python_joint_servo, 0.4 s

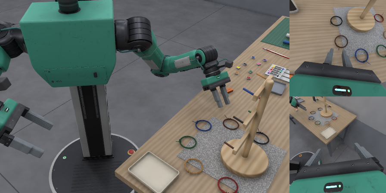R joints 59 25 -32 110 -94 87 -30, 562 -31 1110, 11 78 -62, 98 2 21, 110. L joints -39 18 71 142 -125 85 1, 240 586 909, 60 28 -75, 42 -91 0, 29. Torso joints 591. Camera 1062 173 1611, -79 8 -61, 11 99 0
right.servo_j([1.027, 0.439, -0.564, 1.912, -1.641, 1.514, -0.520])
right.gripper.move(0.110)
left.servo_j([-0.679, 0.312, 1.239, 2.472, -2.174, 1.478, 0.023])
left.gripper.move(0.029)
torso.move(0.591)

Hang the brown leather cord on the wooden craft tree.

left.servo_j([-0.676, 0.299, 1.216, 2.477, -2.195, 1.469, 0.024])
